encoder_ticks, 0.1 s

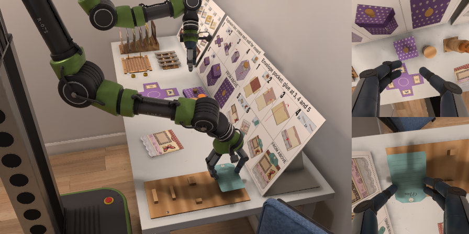R joints 20 9 74 18 -46 152, 562 -369 836, 0 0 -100, -100 0 0, 53, tips 0 -35 145, 12 35 147, -12 35 147. L joints 0 21 76 40 -106 80, 580 153 946, 1 0 -100, -31 -95 0, 36, tips 0 27 145, 12 -26 146, -12 -26 147. Torso joints 761. Base. Camera 260 -1128 1609, 16 80 -57, 98 -21 -3
2274,2153,2889,2247,1527,3780,53,0,-35,145,12,35,147,-12,35,147,2049,2291,2907,2501,841,2959,36,0,27,145,12,-26,146,-12,-26,147,761,0,0,2048

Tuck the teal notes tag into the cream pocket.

2274,2152,2899,2244,1517,3784,38,0,-32,145,12,33,146,-12,32,147,2049,2291,2906,2500,842,2958,36,0,28,145,12,-26,146,-12,-26,147,761,0,0,2048
